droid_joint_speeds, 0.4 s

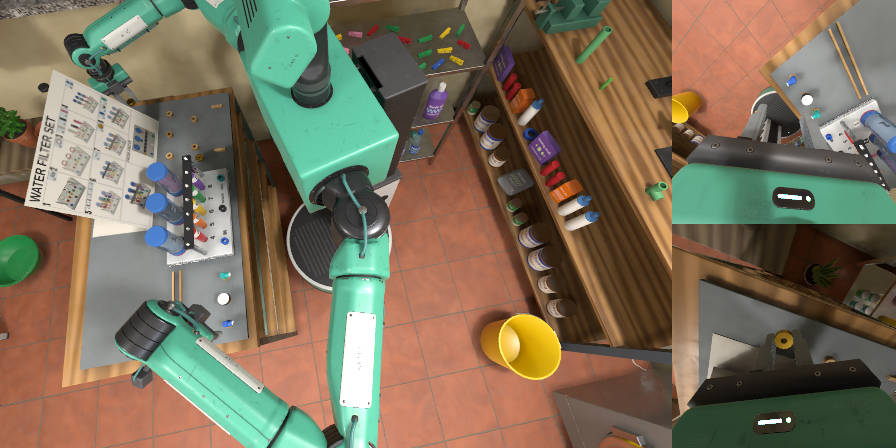R joints 66 77 -75 86 -95 82 -96, 540 -604 966, 0 -1 -100, -97 -25 1, 25. L joints 93 63 -82 124 -83 98 89, 463 281 1129, -1 0 -100, 46 -89 0, 50. Torso joints 713. Base. Camera 190 402 1836, -12 -29 -95, -90 43 -1

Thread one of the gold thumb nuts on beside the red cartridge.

[0.40, 0.04, 0.15, 0.07, 0.06, 0.54, 0.01, 0.91, 0.00, 0.00, 0.00, 0.00, -0.01, 0.00, 0.00, 0.55, 0.002, 0.000, 0.000, 0.000]
